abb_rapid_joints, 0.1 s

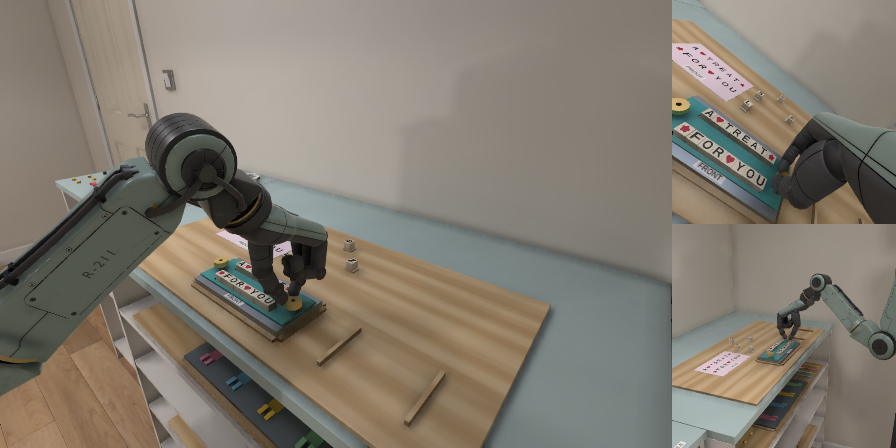R joints -34 5 122 12 -92 -16, 440 320 916, 0 0 -100, 57 82 0, 0, tips 21 44 147, 22 69 148, 8 53 82, -13 49 73. Torso joints 656. Base. Camera 558 -117 1220, -9 91 -40, 100 10 -1
MoveAbsJ [-34.3,5.3,122.1,12.2,-91.9,-16.3], vmax, fine, tool0;
g_MoveTo 0.0;
Set_thumb [20.8,44.1,146.6];
Set_index [22.1,69.2,148.3];
Set_middle [8.1,52.6,82.5];
Set_ring [-13.2,48.6,73.3];
Set_torso [655.8];
Set_base [0.0,0.0,0.0];

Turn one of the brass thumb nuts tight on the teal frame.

MoveAbsJ [-34.0,5.1,122.0,12.3,-91.9,-16.6], vmax, fine, tool0;
g_MoveTo 1.6;
Set_thumb [19.8,40.6,147.6];
Set_index [21.1,71.7,149.3];
Set_middle [8.1,52.6,79.3];
Set_ring [-13.2,49.0,71.4];
